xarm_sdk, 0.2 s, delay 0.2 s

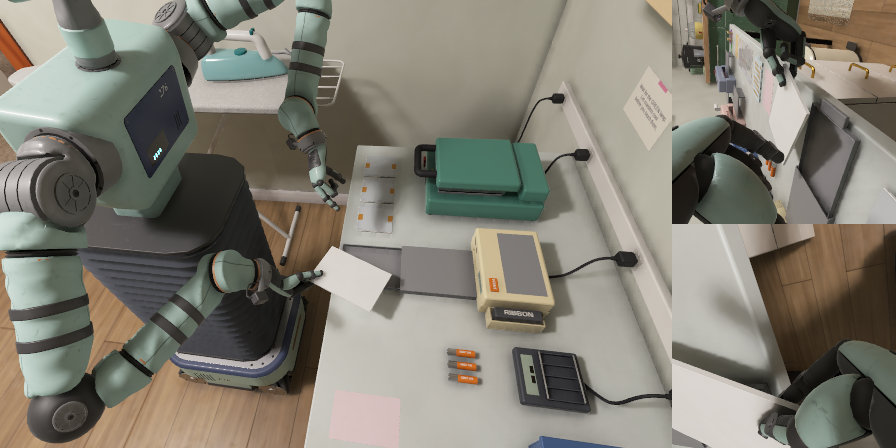R 406 -137 56, 87 48 -4, -5 1 -100, 0, tips 13 34 104, 14 44 105, 5 38 53. L 428 47 121, 61 0 -80, 1 100 0, 51, tips 13 4 104, 13 -83 105, 5 -37 63. Camera 552 -537 719, -15 63 -76, 99 15 -7
right.set_servo_cartesian([405.7, -137.5, 55.9, -92.3, 1.7, -61.2])
right.set_gripper_position(0)
right.move_thumb(12.9, 33.6, 104.3)
right.move_index(13.8, 44.3, 105.3)
right.move_middle(5.5, 37.8, 52.6)
left.set_servo_cartesian([428.2, 47.0, 120.6, 180.0, 37.3, 179.6])
left.set_gripper_position(538)
left.move_thumb(12.8, 4.0, 104.3)
left.move_index(13.0, -82.6, 105.4)
left.move_middle(5.5, -36.8, 62.7)

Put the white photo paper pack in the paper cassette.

right.set_servo_cartesian([409.4, -109.7, 54.0, -92.8, 3.0, -44.8])
right.move_thumb(18.0, 66.8, 84.7)
right.move_index(21.4, 12.1, 83.8)
right.move_middle(5.4, 37.3, 53.1)
left.set_servo_cartesian([428.1, 47.2, 120.6, 180.0, 37.3, 179.6])
left.move_thumb(13.0, 4.7, 104.1)
left.move_index(13.2, -82.8, 104.9)
left.move_middle(5.4, -36.8, 62.8)
